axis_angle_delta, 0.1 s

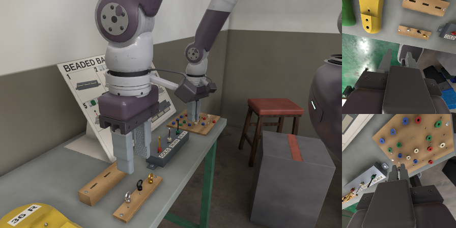R 473 -155 55, 0 0 -100, -40 -92 0, 10. L 416 269 159, 1 0 -100, 0 -100 0, 40. Base. Camera 206 540 389, 42 -82 -40, -89 -46 1

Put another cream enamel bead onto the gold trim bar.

right position: 0.2 1.1 3.5; rotation: 0.00 -0.02 1.00 2.7; gripper: 0.0
left position: 0.0 0.0 0.0
base: 0.0 0.0 0.0
